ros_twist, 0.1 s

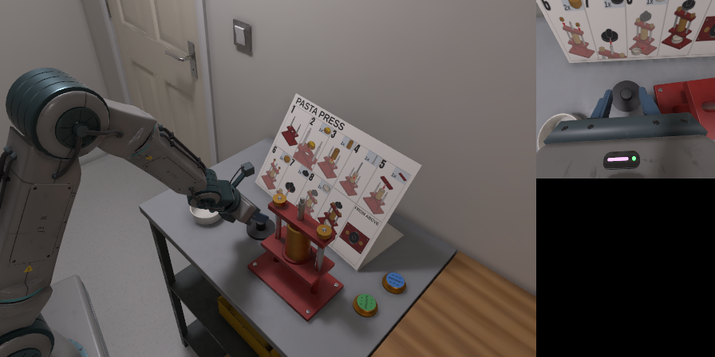R 605 125 936, 65 8 -75, 13 -99 1, 47. Camera 240 -465 1641, 43 63 -65, 84 -55 2

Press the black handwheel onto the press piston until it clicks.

twist: {linear: {x: 0.030, y: 0.008, z: -0.093}, angular: {x: 0.00, y: 0.00, z: 0.00}}
gripper: {position: 0.044}
